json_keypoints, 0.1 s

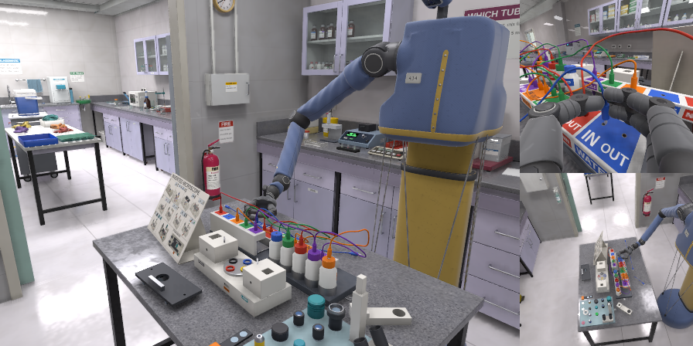R 652 -461 111, 89 45 -5, 45 -89 -4, 2, tips 0 -15 159, 15 5 160, -15 14 161. Base. Camera 1669 499 690, -71 -65 -27, -68 74 -1
{"arm": {"points": [544.7, -515.5, 117.4, 646.7, -451.6, 111.5, 656.4, -470.9, 110.6], "thumb": [0.0, -14.7, 158.6], "index": [15.2, 4.7, 160.3], "middle": [-15.2, 14.1, 161.2]}, "base": [0.0, 0.0, 0.000]}

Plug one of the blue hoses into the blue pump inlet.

{"arm": {"points": [546.6, -510.0, 113.4, 649.1, -447.2, 106.7, 658.1, -465.1, 105.9], "thumb": [0.0, -10.4, 156.4], "index": [15.2, 2.2, 159.0], "middle": [-15.2, 8.8, 158.7]}}
